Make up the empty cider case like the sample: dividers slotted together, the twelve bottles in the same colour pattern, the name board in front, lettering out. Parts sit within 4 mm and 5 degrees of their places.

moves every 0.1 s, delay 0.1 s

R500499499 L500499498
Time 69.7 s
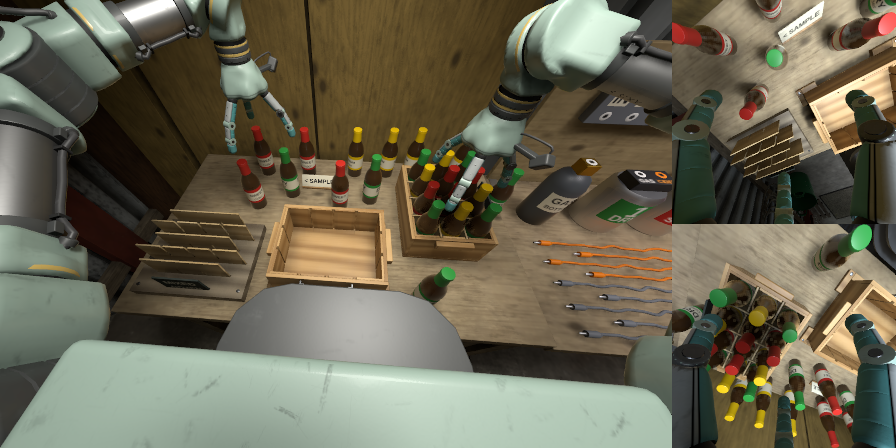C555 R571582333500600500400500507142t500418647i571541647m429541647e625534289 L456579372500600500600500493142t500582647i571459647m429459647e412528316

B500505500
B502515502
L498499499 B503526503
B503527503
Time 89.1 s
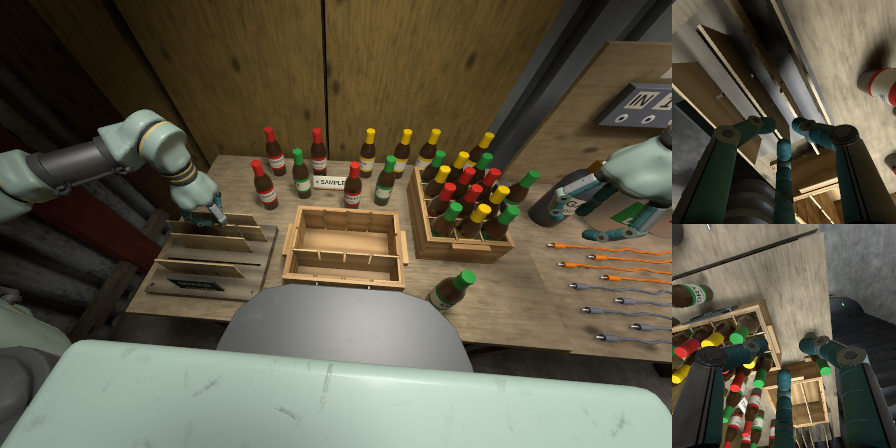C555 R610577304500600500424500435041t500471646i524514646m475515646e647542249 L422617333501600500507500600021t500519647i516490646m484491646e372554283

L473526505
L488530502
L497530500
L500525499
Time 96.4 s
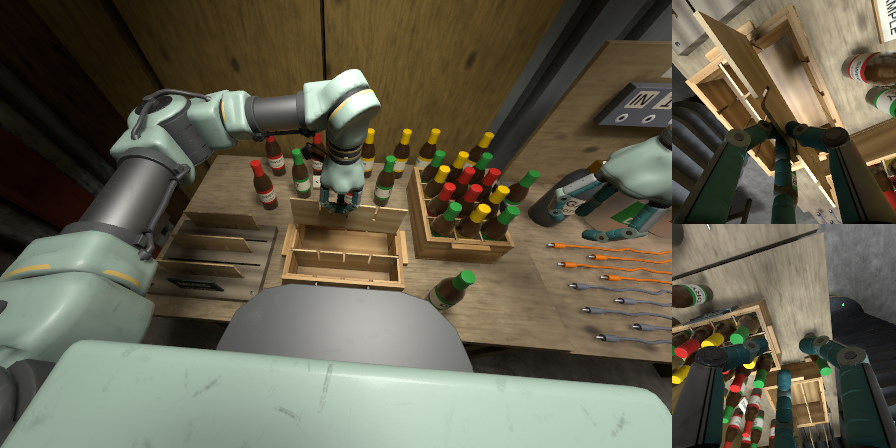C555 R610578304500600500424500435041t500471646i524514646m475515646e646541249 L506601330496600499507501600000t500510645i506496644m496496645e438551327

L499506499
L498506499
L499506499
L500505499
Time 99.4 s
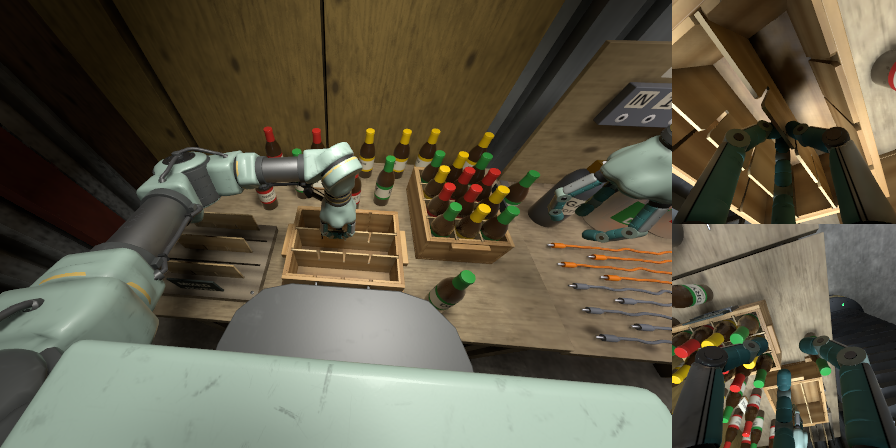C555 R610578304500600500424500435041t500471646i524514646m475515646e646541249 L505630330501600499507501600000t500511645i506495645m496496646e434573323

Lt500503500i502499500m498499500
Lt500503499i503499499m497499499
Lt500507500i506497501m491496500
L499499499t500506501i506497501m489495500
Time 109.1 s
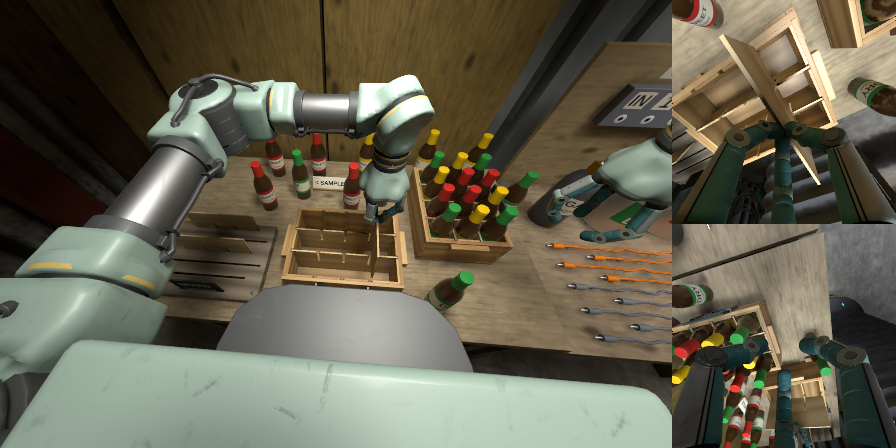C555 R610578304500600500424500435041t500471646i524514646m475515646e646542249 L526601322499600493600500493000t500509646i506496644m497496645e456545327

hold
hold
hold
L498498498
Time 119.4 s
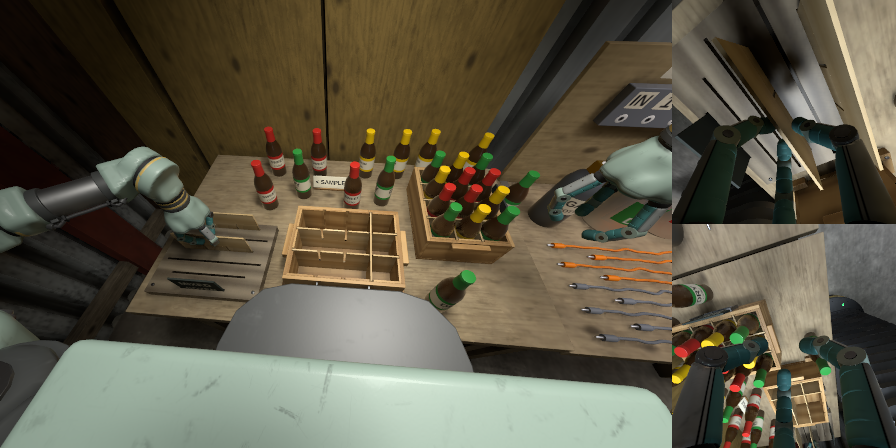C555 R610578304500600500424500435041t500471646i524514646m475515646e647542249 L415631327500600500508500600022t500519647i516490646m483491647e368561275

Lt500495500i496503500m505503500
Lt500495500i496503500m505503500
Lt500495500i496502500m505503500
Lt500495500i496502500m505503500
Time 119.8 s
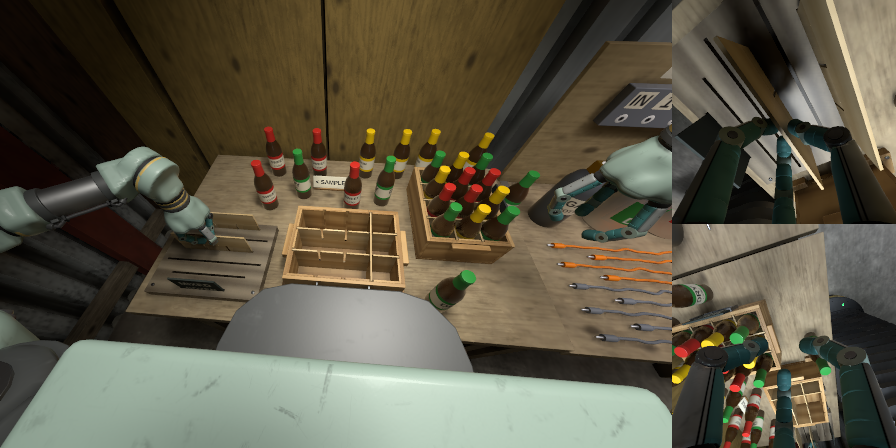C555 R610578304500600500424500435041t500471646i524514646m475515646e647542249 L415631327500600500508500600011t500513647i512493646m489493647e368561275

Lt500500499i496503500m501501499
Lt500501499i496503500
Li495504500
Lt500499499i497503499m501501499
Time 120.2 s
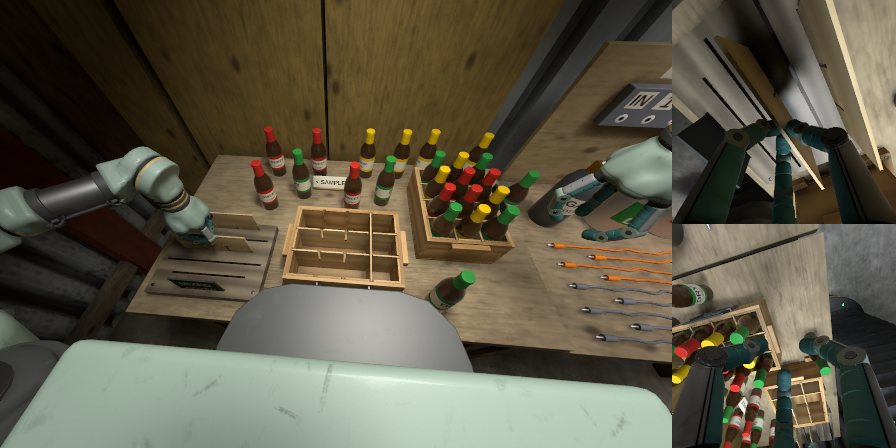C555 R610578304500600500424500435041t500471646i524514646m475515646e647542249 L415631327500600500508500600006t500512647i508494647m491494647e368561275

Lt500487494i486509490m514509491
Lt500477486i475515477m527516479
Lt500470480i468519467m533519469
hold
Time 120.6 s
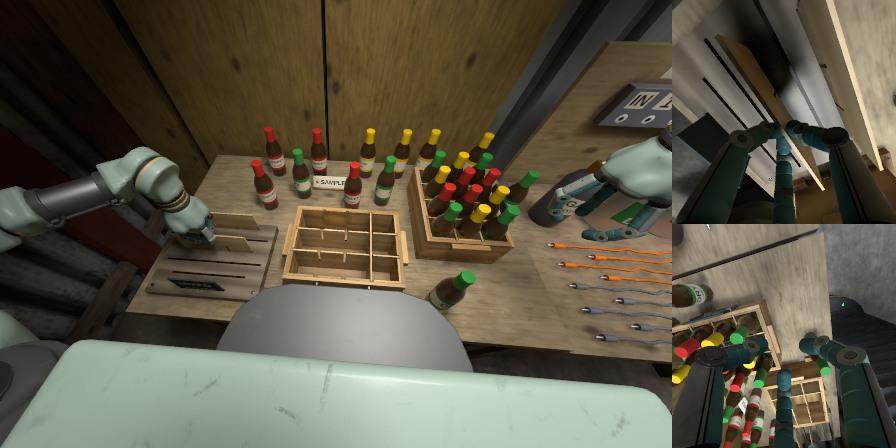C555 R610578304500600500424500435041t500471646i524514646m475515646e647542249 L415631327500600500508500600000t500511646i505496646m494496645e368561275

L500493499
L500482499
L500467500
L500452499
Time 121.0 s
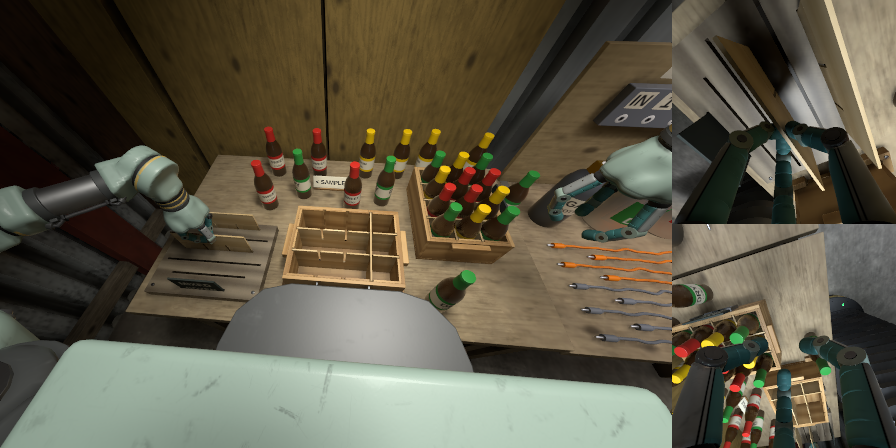C555 R610578304500600500424500435041t500471646i524514646m475515646e647542249 L415629327500600500508500600000t500510646i504496645m495496645e368560275

L500439499
L500431499
L506431498500503500500t500473481
L518438498499508499500
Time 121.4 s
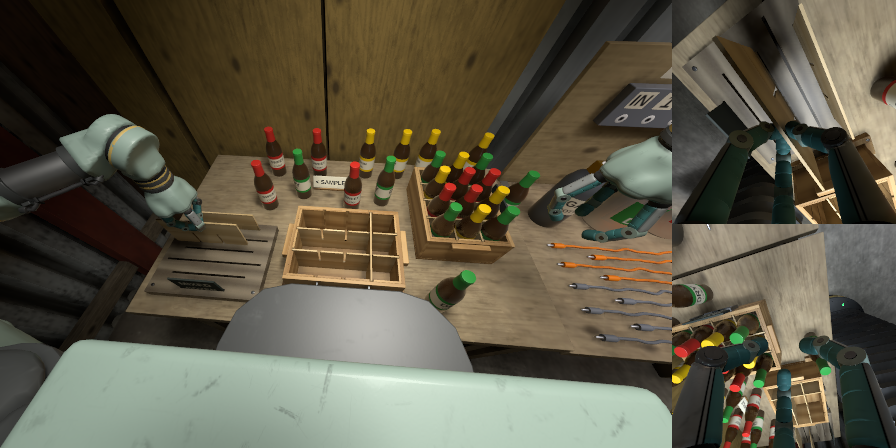C555 R610578304500600500424500435041t500471646i524514646m475515646e647542249 L415613327500600500508500600000t500510646i504496645m495496645e367554275

L532454497499515499500
L543472497499520499500
L549487497499524500500
L552495498499525500500
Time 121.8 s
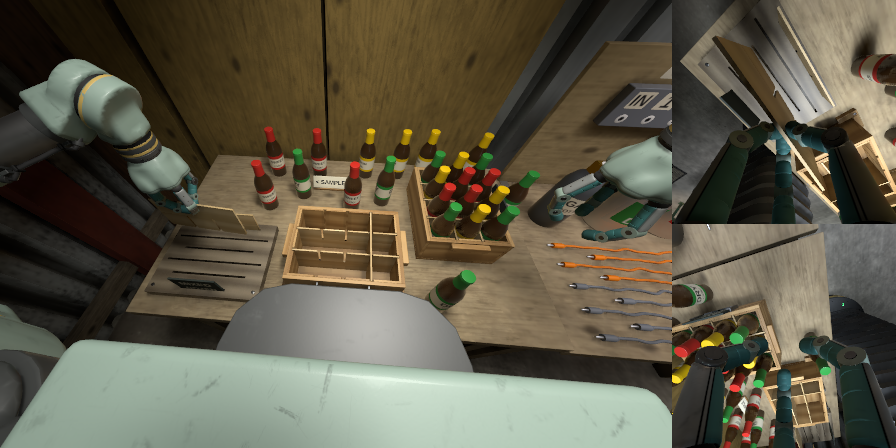C555 R610578305500600500424500435041t500471646i524514646m475515646e647542249 L423596326501600500521500598000t500510646i504496645m495496645e370549281

L553498497499526499500
L553499497499526499500
L553499497499526499500
L553499497499525499500
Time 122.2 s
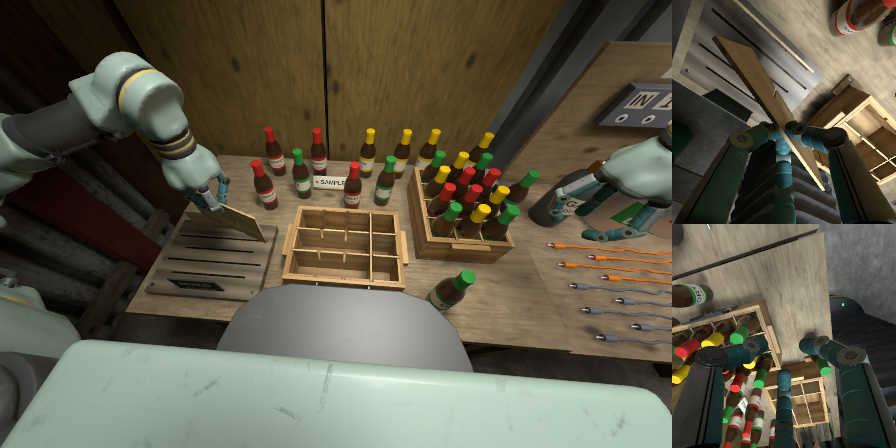C555 R610578304500600500424500435041t500471646i524514646m475515646e647542249 L440595326501600499547501588000t500510646i504496645m495496645e378549293

L554499497499525499500
L553499497499525499500
L553499497499526499500
L553499497499526499500
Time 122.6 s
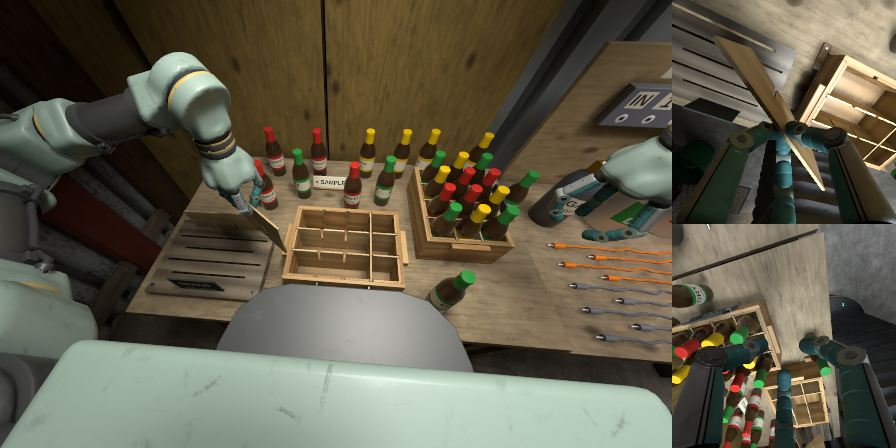C555 R610578304500600500424500435041t500471646i524514646m475515646e647542249 L457595325501600497570502572000t500510646i504496645m495496645e390548305

L553499497499526499500
L553499497499525499500
L552499497499525499500
L552499497499525498500
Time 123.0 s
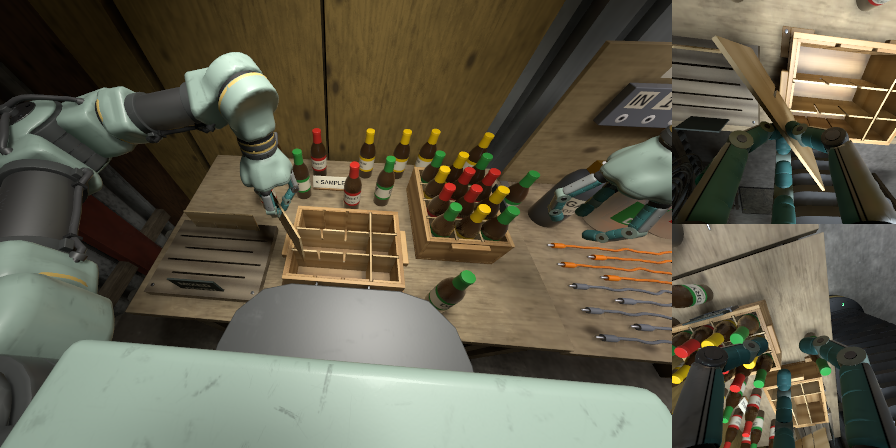C555 R610578304500600500424500435041t500471646i524514646m475515646e647542249 L474595325500600496587502549000t500510646i504496645m495496645e405547316

L552498497499526498500
L552499497499526498500
L552499497500525499500
L552501498500525499500
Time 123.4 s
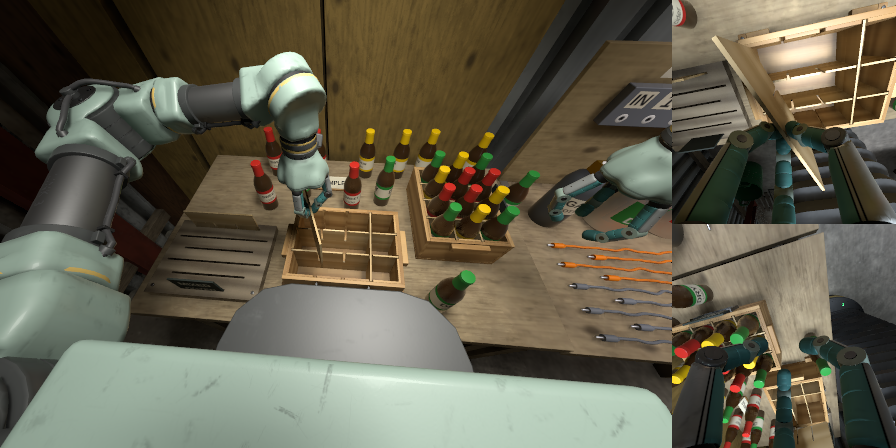C555 R610578304500600500424500435041t500471646i524514646m475515646e647542249 L490595324500600494597501523000t500510646i504496645m495496645e421545323

L546505497500522499500
L536513498499518499500
L523515498500512499500
L511512498
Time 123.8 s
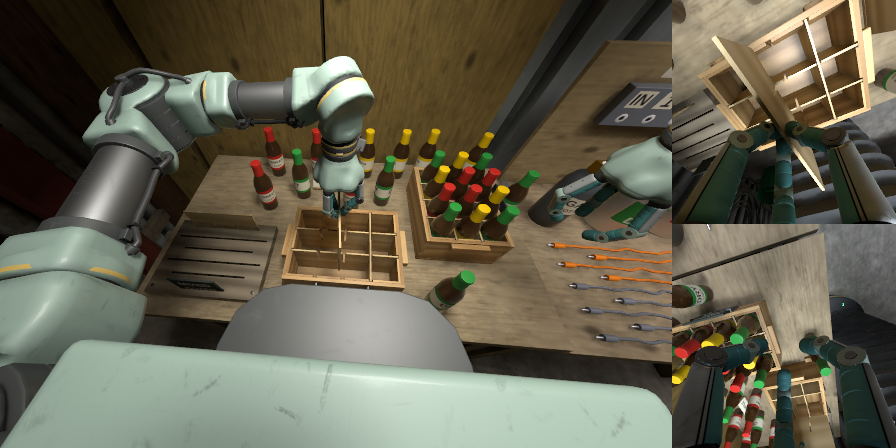C555 R610578304500600500424500435041t500471646i524514646m475515646e646542249 L506597324499600494600501498000t500510646i504496645m495496645e436544326

hold
hold
L499499499
hold
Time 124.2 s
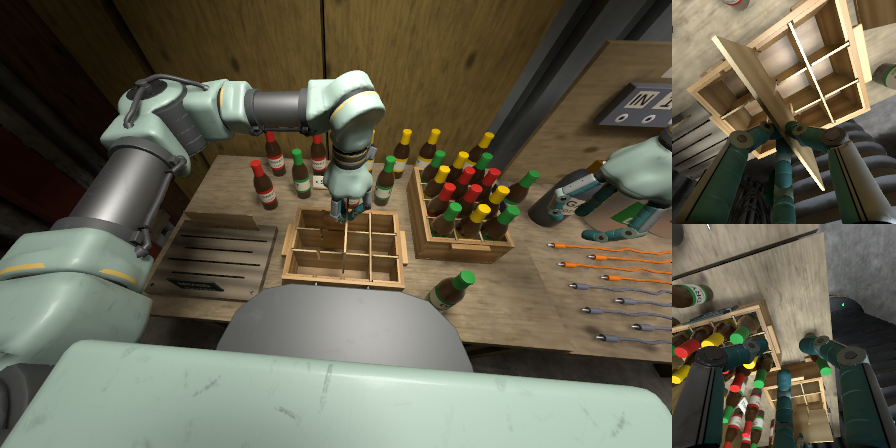C555 R610578304500600500424500434041t500471646i524514646m475515646e646542249 L509600323499600494600500492000t500510646i504496645m495496645e439545327

hold
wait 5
L498499499
L497499499
hold
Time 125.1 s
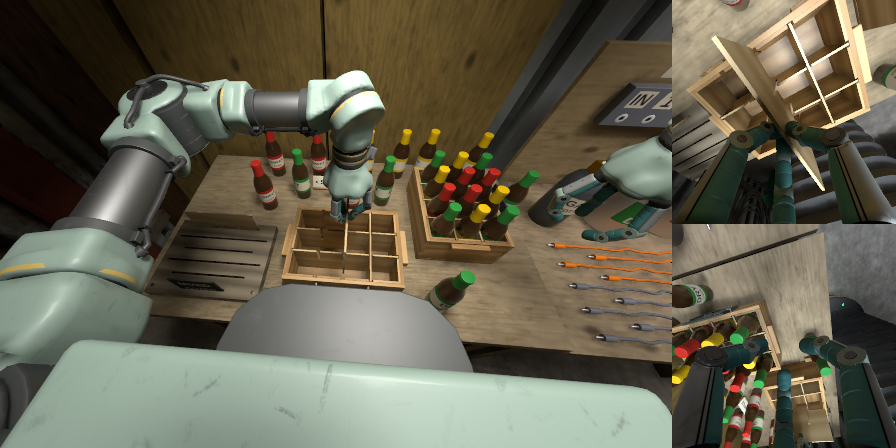C555 R610578304500600500424500435041t500471646i524514646m475515646e646542249 L509600323499600494600500492000t500510646i504496645m495496645e439546327

hold
hold
hold
L499502497499500499500
L498505497
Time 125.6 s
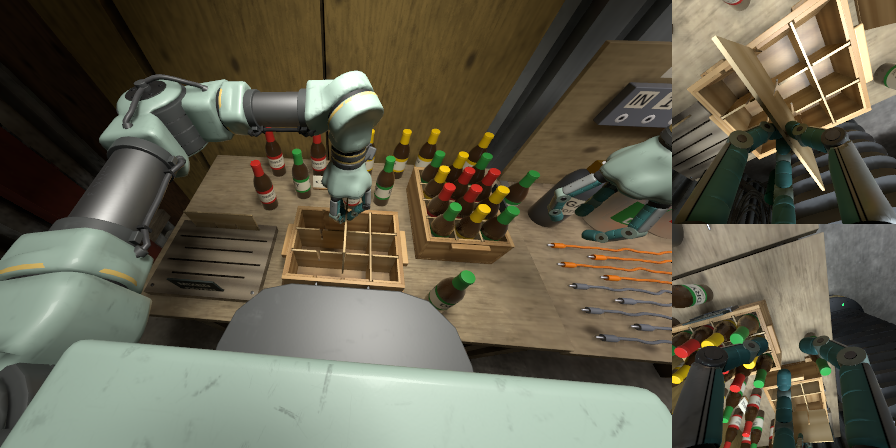C555 R610578304500600500424500435041t500471646i524514646m475515646e646542249 L509600323499600494600500492000t500510646i504496645m495496645e439546327

L498507497
L498507498
L499506498
L499506499
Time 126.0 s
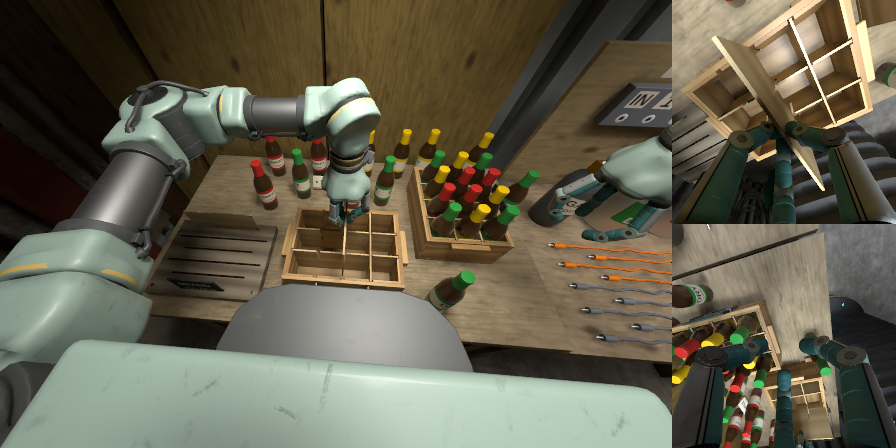C555 R610578304500600500424500435041t500471646i524514646m475515646e646542249 L508603323500600493600499492000t500510646i504496645m495496645e438547327

L499505500
L499504501
L499503502
L499503501501500499500
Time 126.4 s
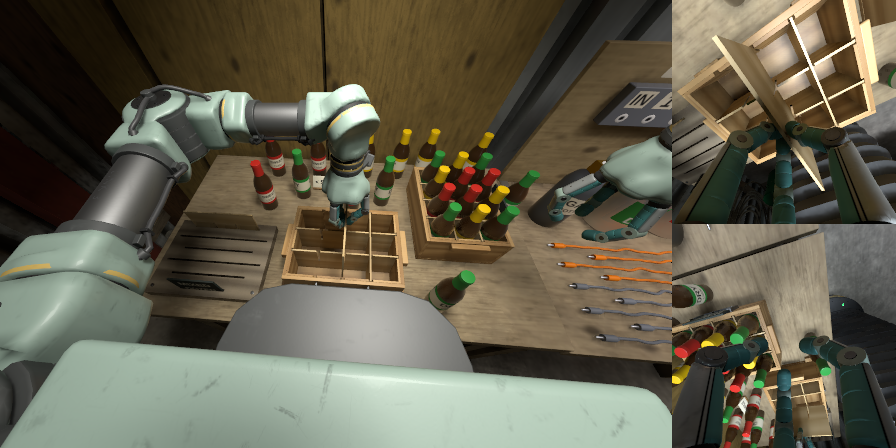C555 R610578304500600500424500435041t500471646i524514646m475515646e646542249 L508605323500600493600499492000t500510646i504496645m495496645e438549327

L499504499502500499500
L499505496504500499500e500507500
L499507494505500499500e500509500
L499508494505500500500e500508500
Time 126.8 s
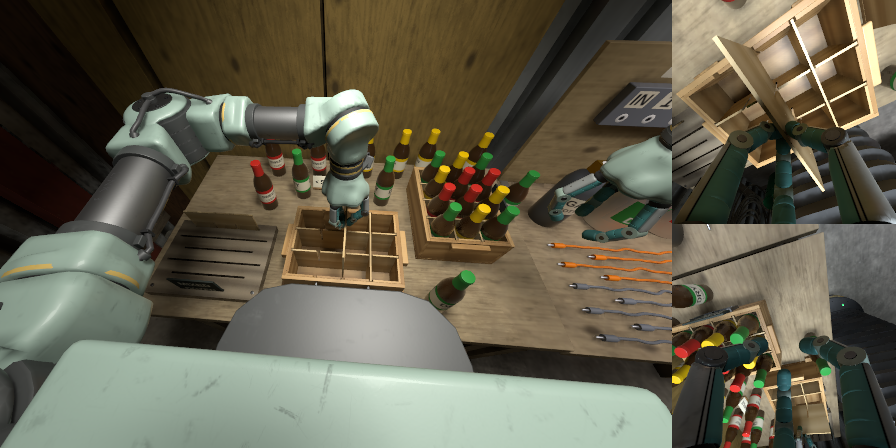C555 R610577304500600500424500435041t500471646i524514646m475515646e646541249 L508606323501600495600499492000t500510646i504496645m495496645e438550327

L499510495504500500500e500508500
L499512496e500508500
L499519496e501516499
L499524497e500518499
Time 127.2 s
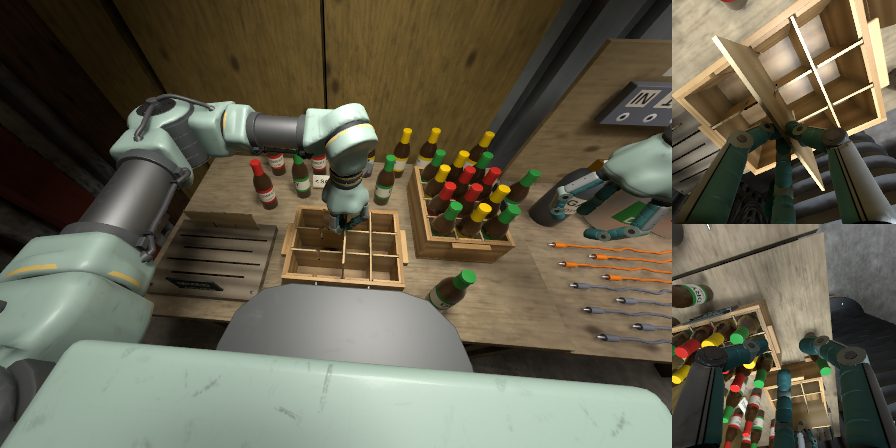C555 R610577304500600500424500435041t500471646i524514646m475515646e646541249 L508609322501600499600499492000t500510646i504496645m495496645e438551327

L498530498e499521498
L498533498e500524497
L499534498
L499531499
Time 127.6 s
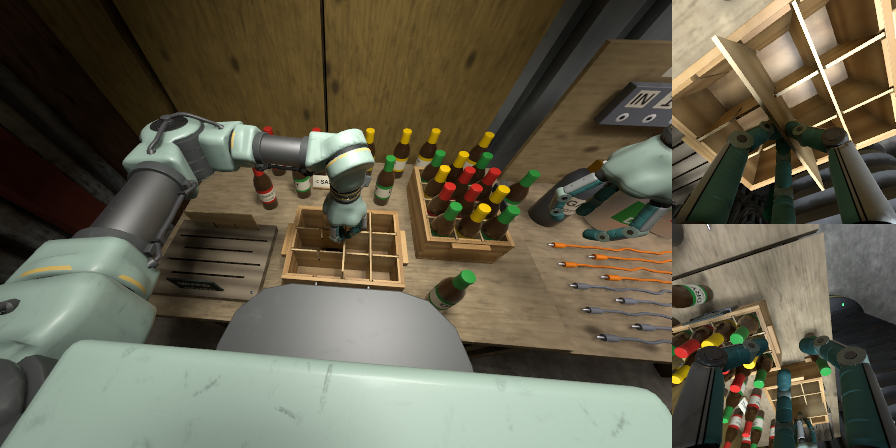C555 R610577304500600500424500435041t500471646i524514646m475515646e646542249 L508620322501600499600499492000t500510646i504496645m495496645e438558326

L499526499
L499519499
L499512499
L499508499
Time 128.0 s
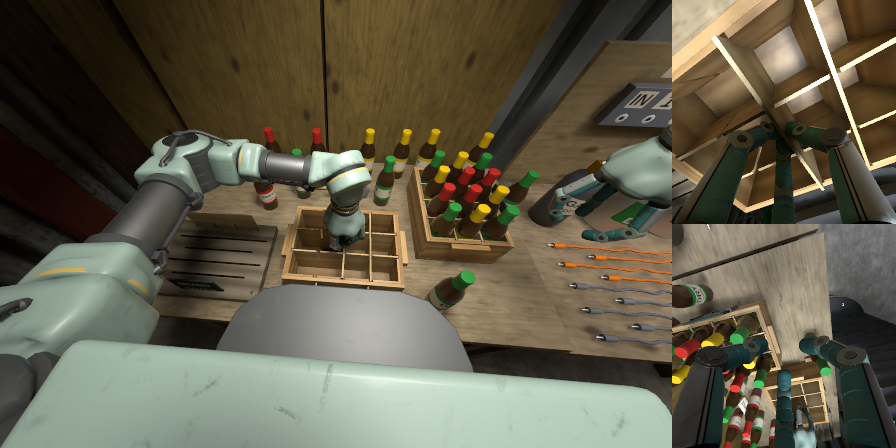C555 R610578304500600500424500435041t500471646i524514646m475515646e646542249 L508628322501600499600499492000t500510646i504496645m495496645e438565325

hold
hold
hold
hold
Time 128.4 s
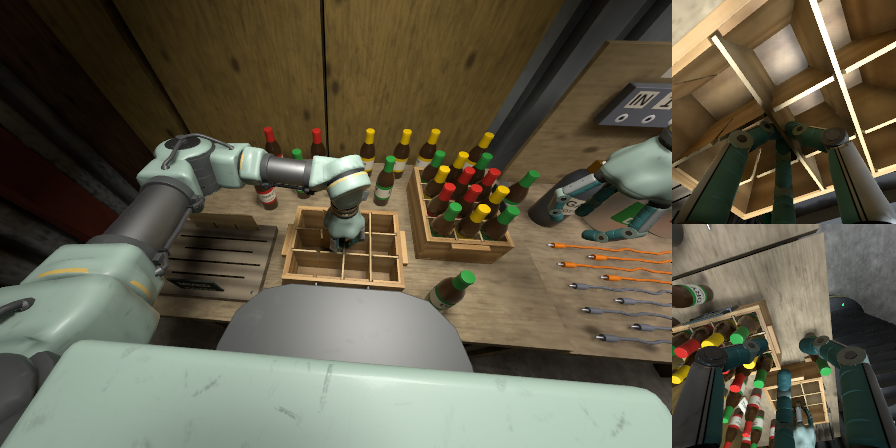C555 R610578304500600500424500435041t500471646i524514646m475515646e646542249 L508630322501600500600499492000t500510646i504496645m495496645e438566325

Lt500485492i482511487m517511488
Lt500501500i499500500m501500500
Lt500501500i501499500m499499500
Lt500502500i502499500m498499500
Lt500503499i502499499m497499499
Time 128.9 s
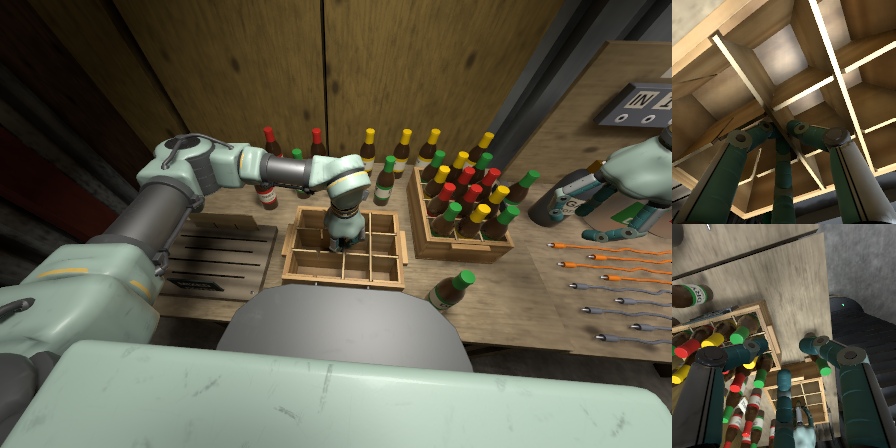C555 R610578304500600500424500435041t500471646i524514646m475515646e646542249 L508630322501600500600499492004t500512646i506495646m493495646e438566325

Lt500507500i508496500m493497500
Lt500508500i508496500m490496501
Lt500504500i508497500m488495502
Li509497502m486494504
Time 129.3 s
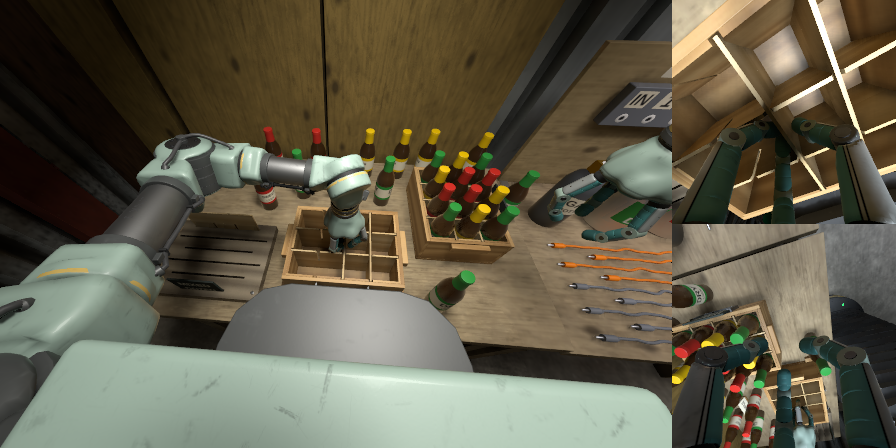C555 R610578304500600500424500435041t500471646i524514646m475515646e646542249 L508630322501600500600499492011t500520646i509493644m492494643e438566325

Lt500499500i511497503m485494504
Li512497504m483494505
Li514497504m482494505
Li515496505m480494506
L498499498i516496504m479494506
L498491498i518496504m478494506
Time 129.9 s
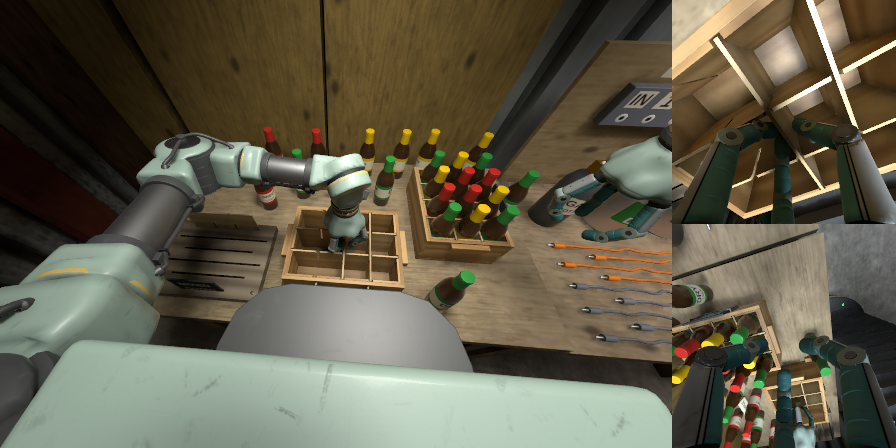C555 R610578304500600500424500435041t500471646i524514646m475515646e646542249 L509630322501600500600499492014t500519646i509492644m491491643e438566325

L497476498i519496505m477495506
L494465499500498500500i519497505m477495506
L487461501500495499500i509498502m484497503
L477467504500489500500i495501499m496500501
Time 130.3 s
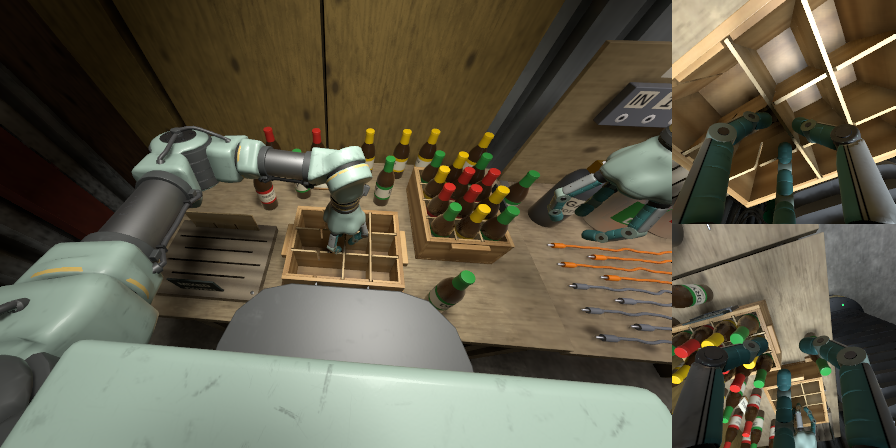C555 R610578304500600500424500435041t500471646i524514646m475515646e646542249 L508624322501600500600499492035t500519646i526489649m474487649e437562325

L464479508500483500500i489502498m511503498
L454490511500478500500i490502498m515504497
L449496513500476500500i494502498m513503497
L447498513500475500500i497501499m507502498
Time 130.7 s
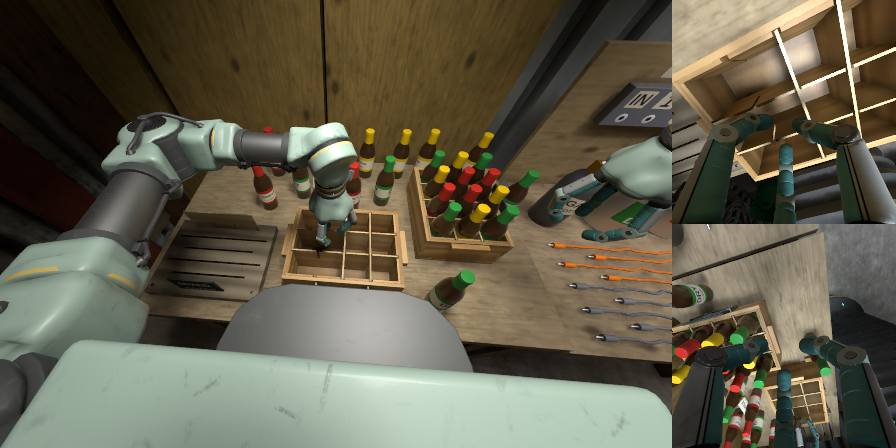C555 R610578304500600500424500435041t500471646i524514646m475515646e646542249 L499616324501600500600499508029t500519646i519489648m476488649e428558324

L447499512500475500500e453506482
L447499512500474500500
L448500512500474501500
L447499513500474501500
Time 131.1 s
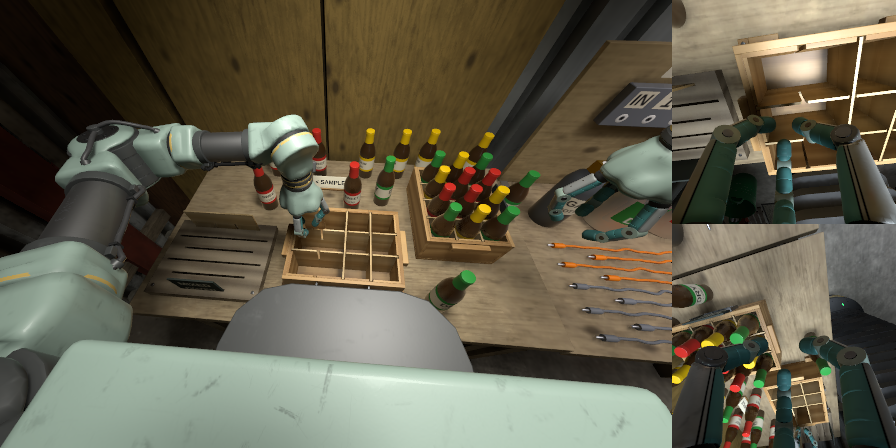C555 R610577304500600500424500435041t500471646i524514646m475515646e647542249 L483616328501600500594499535023t500519646i517490647m483490647e412559319

L447499513500475501500
L447499513500475500500
L447500512500474500500
L447500512500474500500
